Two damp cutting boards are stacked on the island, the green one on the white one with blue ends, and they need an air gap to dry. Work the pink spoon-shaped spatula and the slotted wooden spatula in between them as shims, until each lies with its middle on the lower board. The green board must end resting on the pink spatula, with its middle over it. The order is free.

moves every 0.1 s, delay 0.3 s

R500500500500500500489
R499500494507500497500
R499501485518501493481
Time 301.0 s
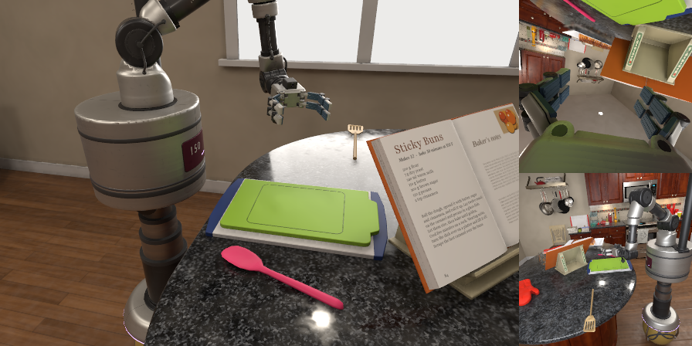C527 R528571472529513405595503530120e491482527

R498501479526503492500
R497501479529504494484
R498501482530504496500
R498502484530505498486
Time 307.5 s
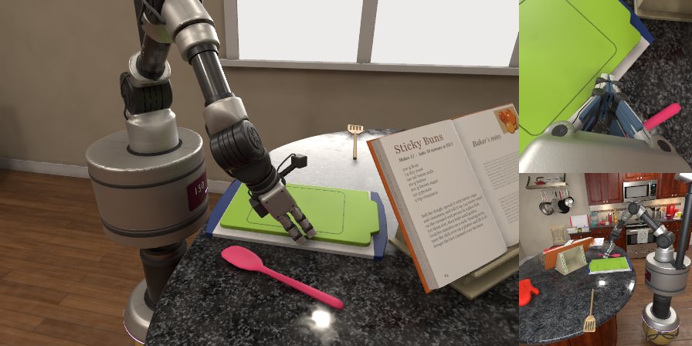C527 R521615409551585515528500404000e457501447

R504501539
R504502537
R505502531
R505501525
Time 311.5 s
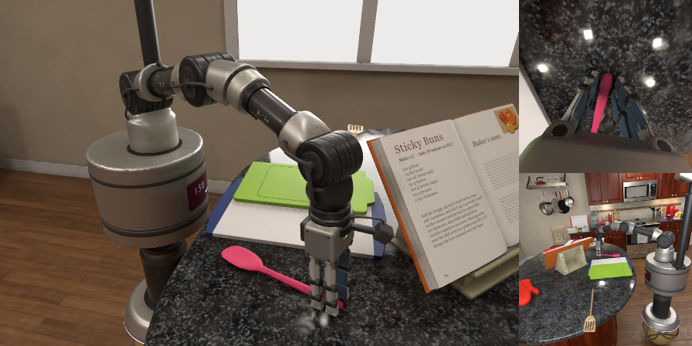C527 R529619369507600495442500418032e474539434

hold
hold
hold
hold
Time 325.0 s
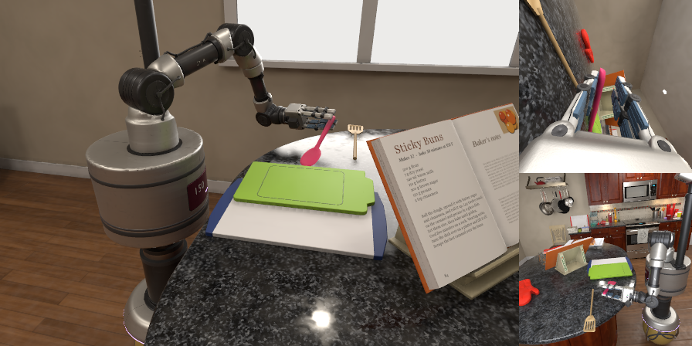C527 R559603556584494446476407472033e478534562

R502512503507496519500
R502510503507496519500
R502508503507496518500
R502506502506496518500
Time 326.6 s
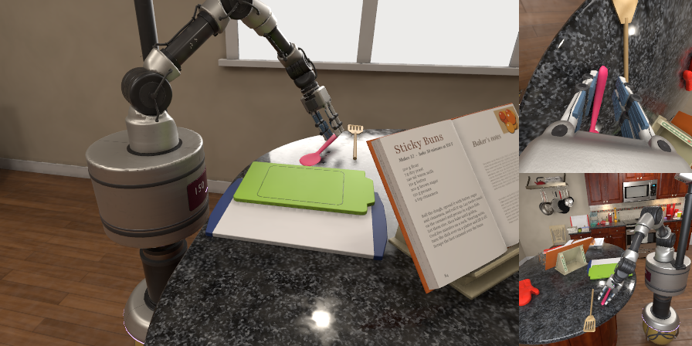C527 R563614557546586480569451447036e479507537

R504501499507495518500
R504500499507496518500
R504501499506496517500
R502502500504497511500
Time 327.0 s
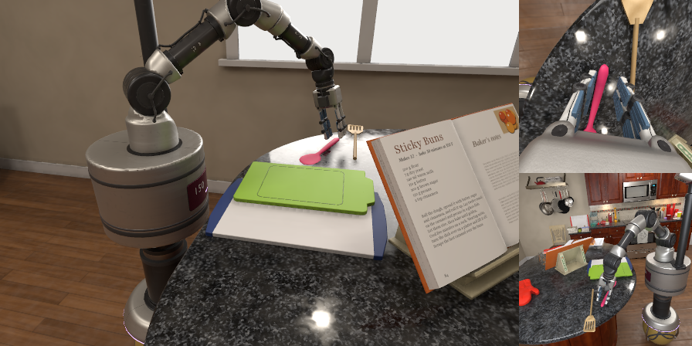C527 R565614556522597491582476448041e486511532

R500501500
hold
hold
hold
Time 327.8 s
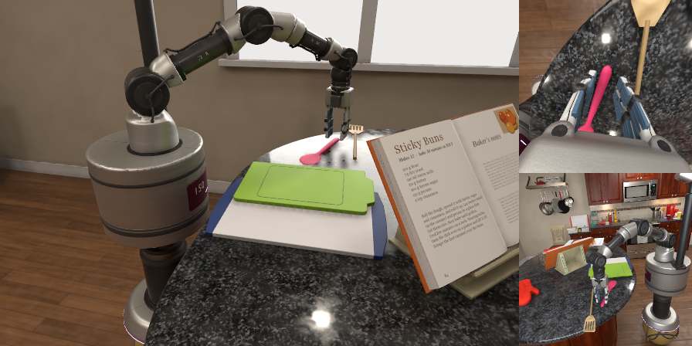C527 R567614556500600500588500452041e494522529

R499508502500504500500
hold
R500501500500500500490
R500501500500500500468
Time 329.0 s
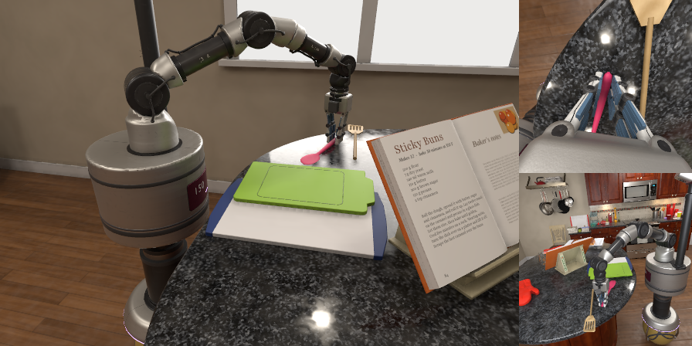C527 R566620558500600500583500444017e495525530

hold
R495493501500494500500
R489487503501487499500
R486486503501483499500
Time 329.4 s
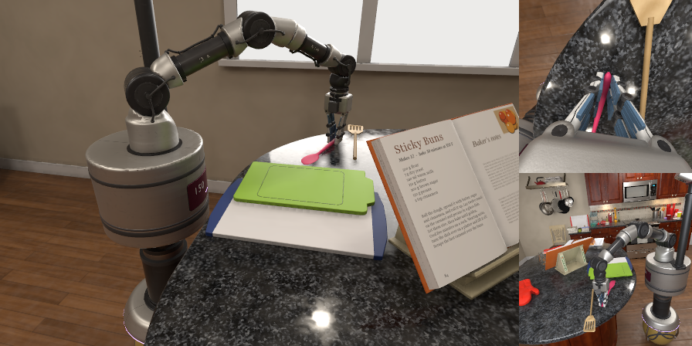C527 R566620558500600500583500444014e495525530

R485491502501482499500
R486496501501481500500
R486496500501481499500
R485497498501481499500
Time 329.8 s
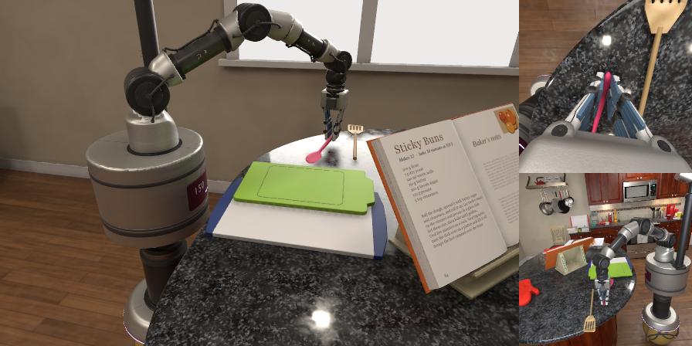C527 R563616559501600501590499457014e492519530

R484498497501481499500
R484499495501481500500
R484499494501482499500
R483500494501482499500
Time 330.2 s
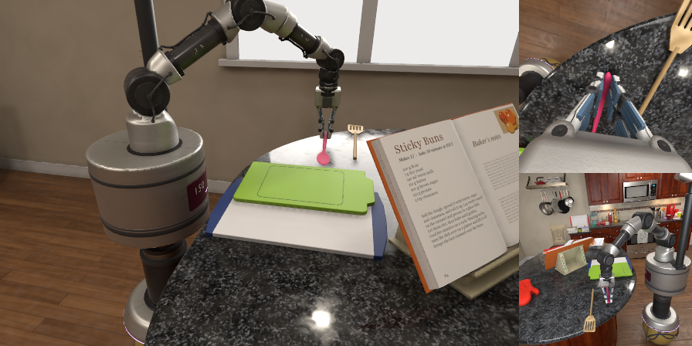C527 R557615559502600504599498483014e488512529

R484500494501483499500
R490500496500489500500
hold
hold
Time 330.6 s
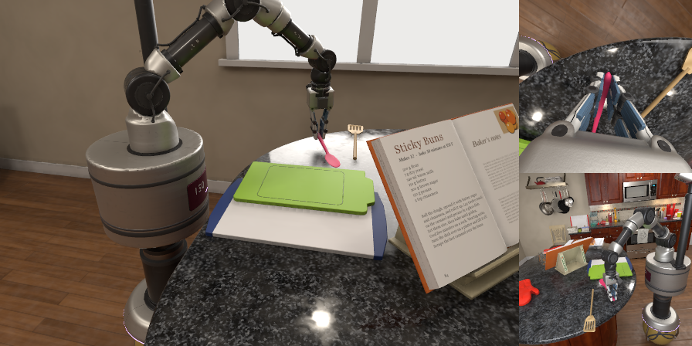C527 R550615557503600506599497510014e484506527

R500500500500500500500
hold
hold
R501505496
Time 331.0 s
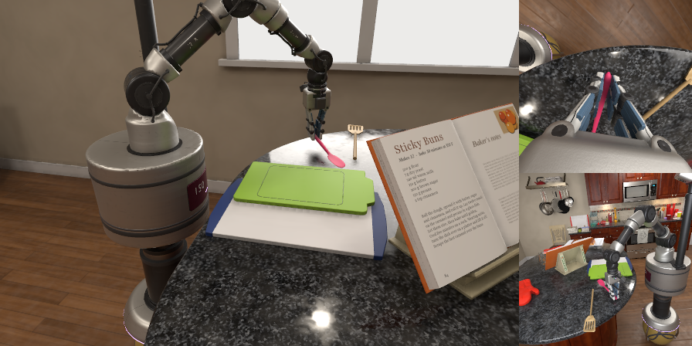C527 R547615556502600507598497520014e483504526

R502510491
R503509485
R505503481
R505500479
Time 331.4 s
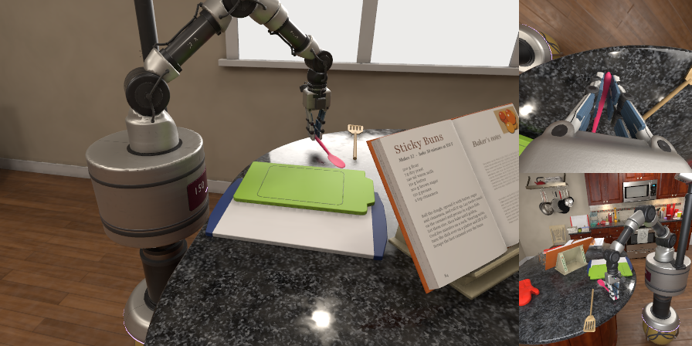C527 R548615555502600507598496520014e483505526

R505500478
R505501478
R504501478
R503501478499499500500
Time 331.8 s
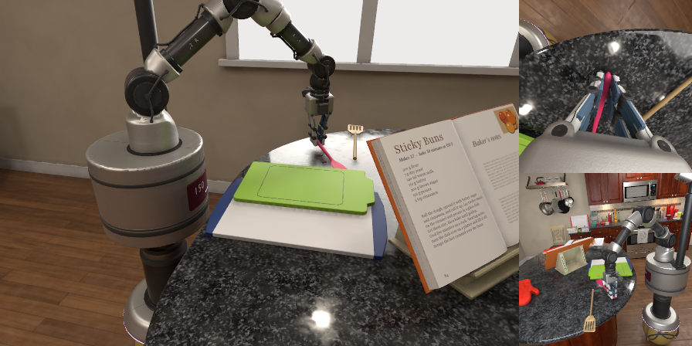C527 R549617548502600507598496520014e485505523

R503501477
R503501477499500500500
R502502477499500500500
R501502477499500500500
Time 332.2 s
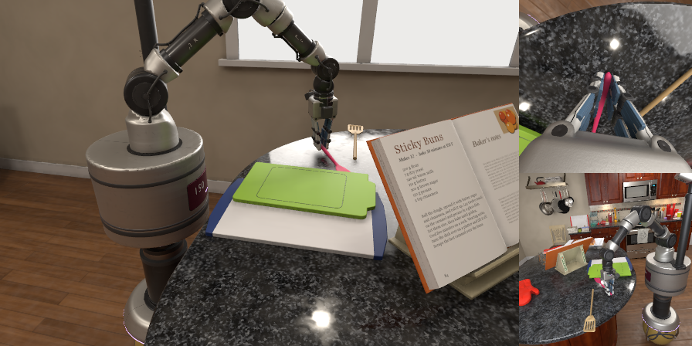C527 R551618539503600507598496522014e485504518

R499502478498499500500
R490503480498494500500
R480503483498489500500
R473503486498486500500
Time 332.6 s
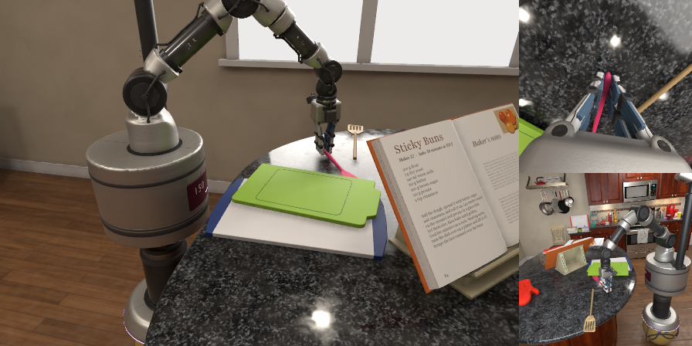C527 R552618530504600506597495524014e486504514

R472503487498486501500
R473502486498485501500
R473501484499485501500
R475501482499485500500
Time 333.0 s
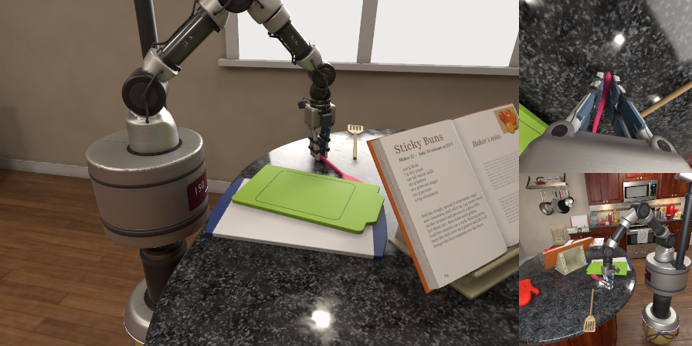C527 R545619523504600504592495539014e483500511

R475501481499485500500
R476501480499485501500
R478501481499486501500
R485501488499492501500
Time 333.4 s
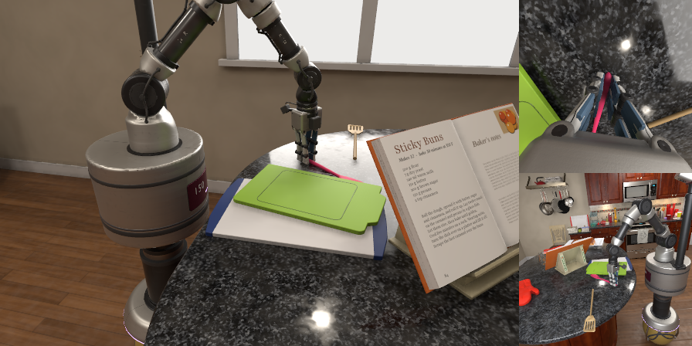C527 R534620517504600504580495560014e478494508

R493501496499498501500
hold
hold
R505500512
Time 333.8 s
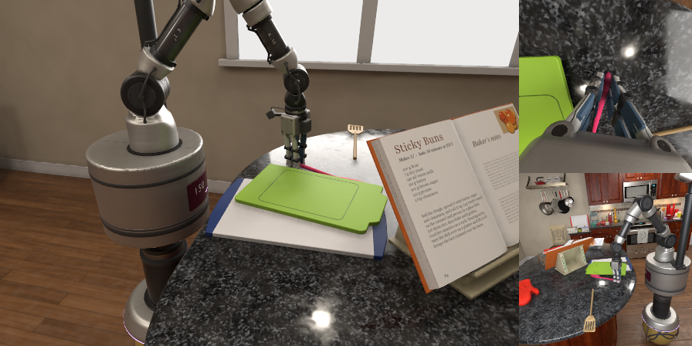C527 R526620510503600504566495575014e473491504

R510497521
R510481517500501500500
R508464501499501499500
R506459478498507496500
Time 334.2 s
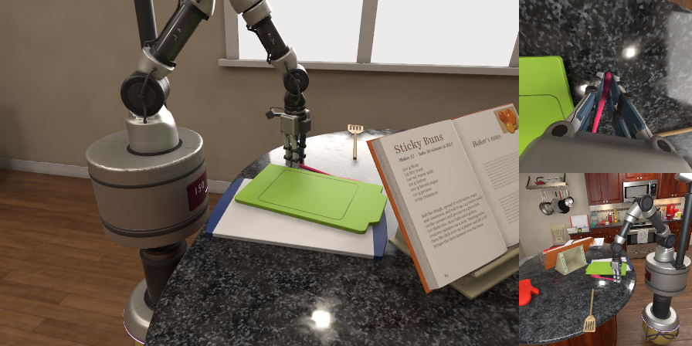C527 R526620510503600503567496574014e474491505

R504469462497514496500
R504483452496519497500
R503493451496521499500
R502497453496523499500
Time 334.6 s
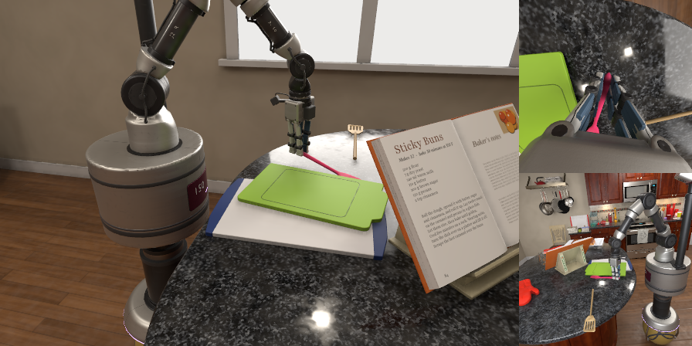C527 R529609512504600503569495572015e468487505

R502499455497523498500
R503500456499523497500
R503500457500522496500
R502500458500521495500
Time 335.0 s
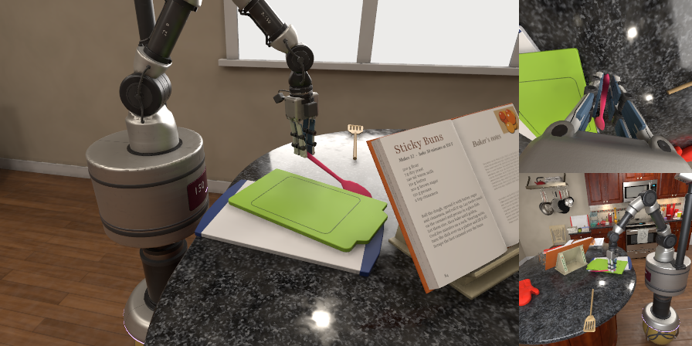C527 R531603493509599497584494553016e464484498

R503500459500521495500
R504500459500521494500
R505500460500521494500
R505500459500520493500
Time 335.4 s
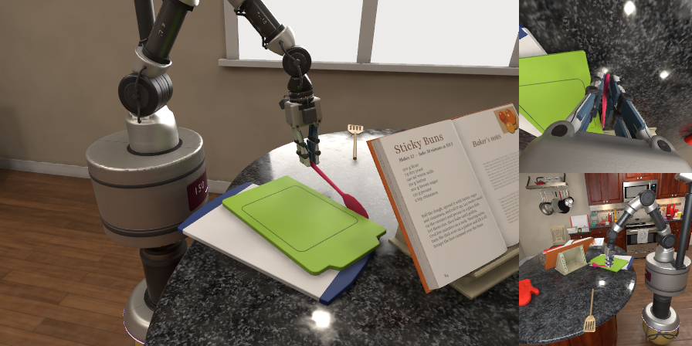C527 R532603475516598492595487529013e462484492

R506501457500520493500
R507501455499520492500
R508501454499519492500
R509501451498518491500
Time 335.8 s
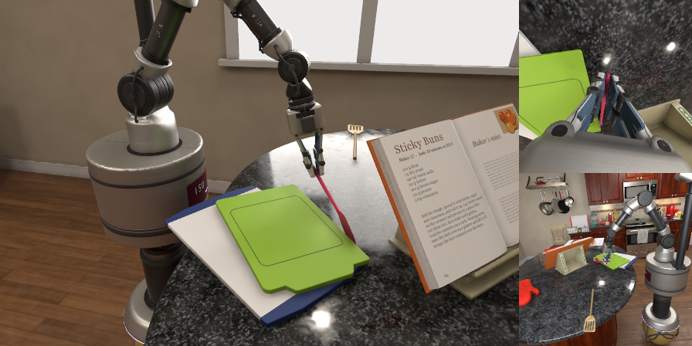C527 R534602459523596486597477503010e462485487

R509501448498517491500
R511501445497512491500
R512503444497506492500
R514511446497501494500
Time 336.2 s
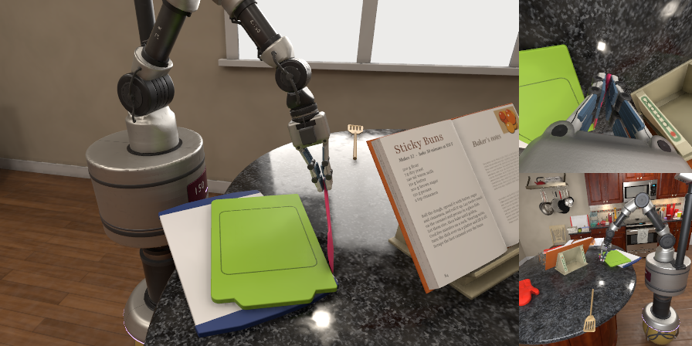C527 R537603440530593478591465479008e464487480

R515520453498498496500
R513527471498497497500
R509527491
R508517511
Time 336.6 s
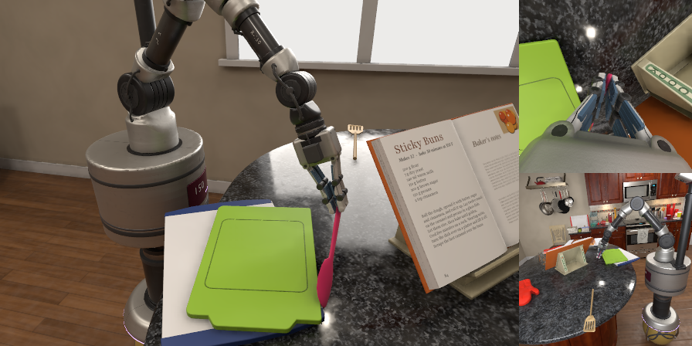C527 R541604417535589471584456468008e467493470

R509508522
R510503529
R511501530
R510501528
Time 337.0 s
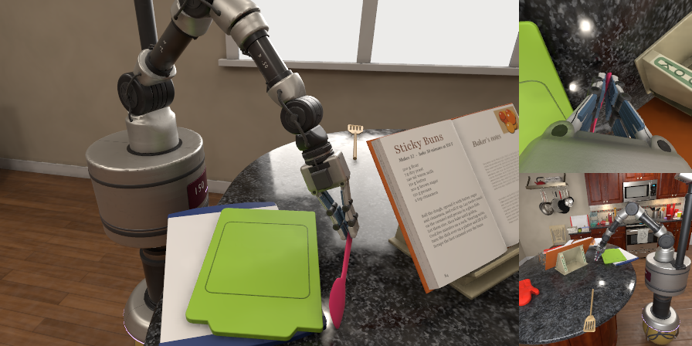C527 R546613411538587469584453472008e473500464

R509501525
R505501517
R502501508
hold
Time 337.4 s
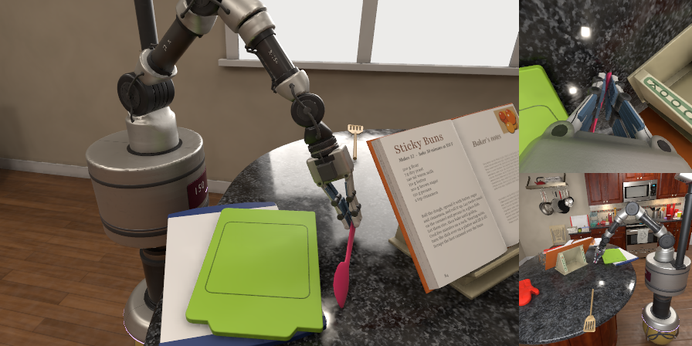C527 R550614422538587469584453471008e475500470

hold
hold
hold
R496481507
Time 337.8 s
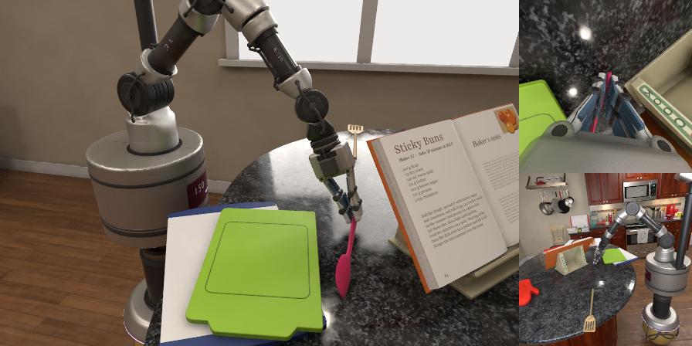C527 R551614426538587469584454471008e476499472

R492462516
R491460531499500500500
R493475543499500502500
R496490551500500504500
R496498555501499506500
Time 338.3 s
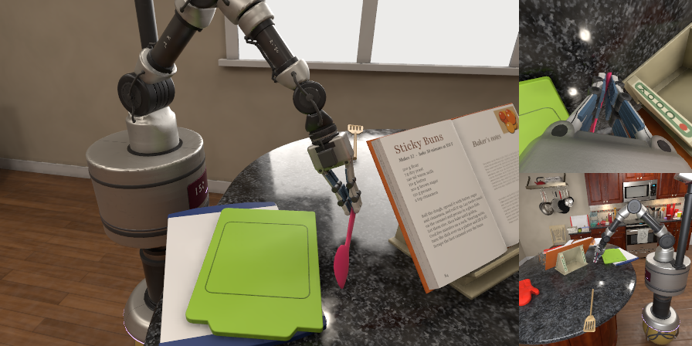C527 R550606429539587470583453471008e471494475

R495502556502499510500
R496503555503499513500
R497504555503496515500
R497503553503493516500
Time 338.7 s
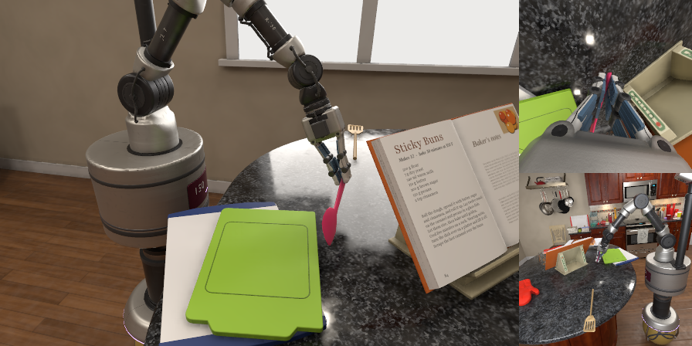C527 R548600448534589470585457471008e467488486

R497502551504490516500
R497503547504489515500
R496503544503488515500
R496502541502487515500
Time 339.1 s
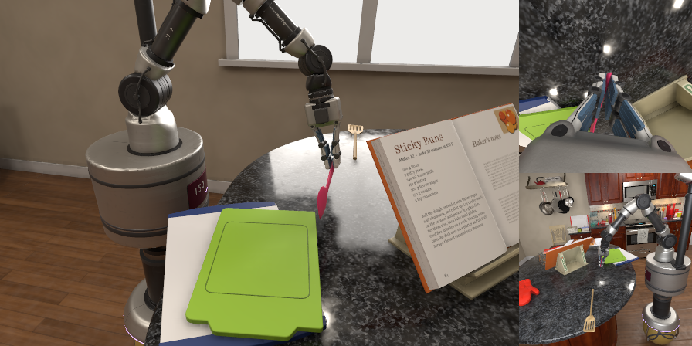C527 R546601471517595475593476474008e471489495

R496502540501487514500
R496502539501487514500
R495502539500487514500
R495501539500487514500
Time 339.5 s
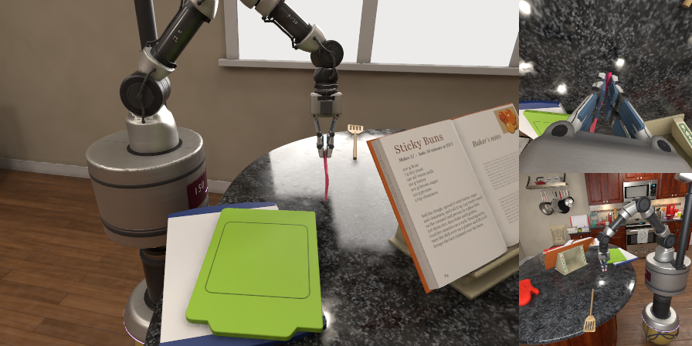C527 R545602489500598480599498489008e476493501

R494502539499487514500
R494501539498487514500
R494502539497487513500
R494501540497487513500
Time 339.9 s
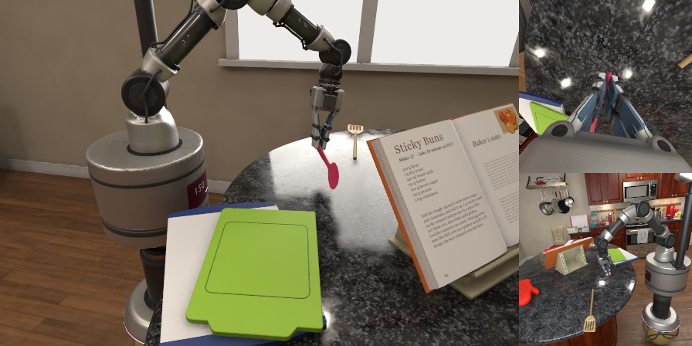C527 R543602506484597479598518508007e482499510

R494501542496487513500
R493502545496487513500
R493503548495487512500
R492505549495488510500
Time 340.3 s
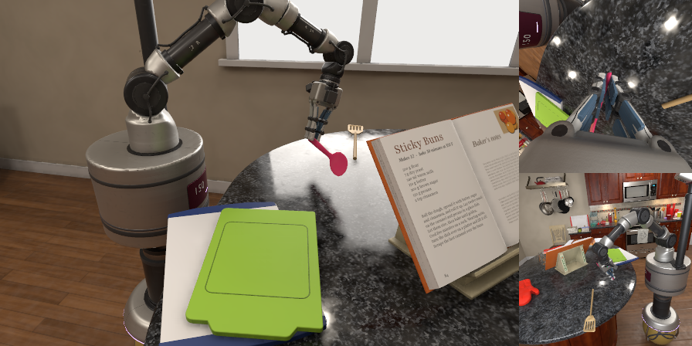C527 R540603522470591472589537525007e488508520

R493515547496492507500
R494525541498495504500
R497528526499498502500
R499523511
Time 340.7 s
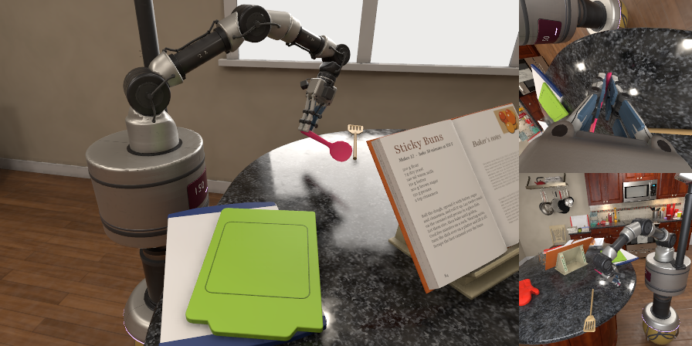C527 R538604542462583459576553538007e492523535

R500514502
hold
hold
hold
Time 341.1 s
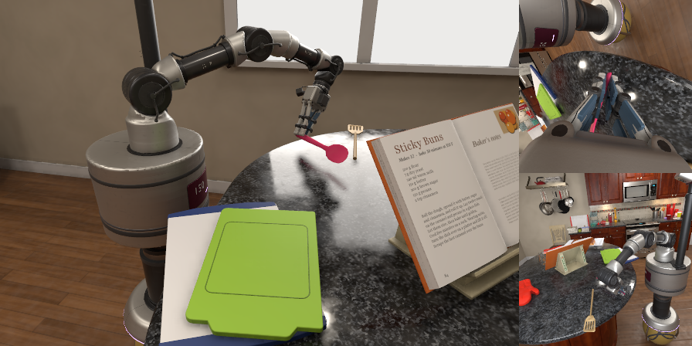C527 R536614554460580455571558540007e494537544

hold
R500500500501500501500
R500501500502500501528
R500501499502500501500
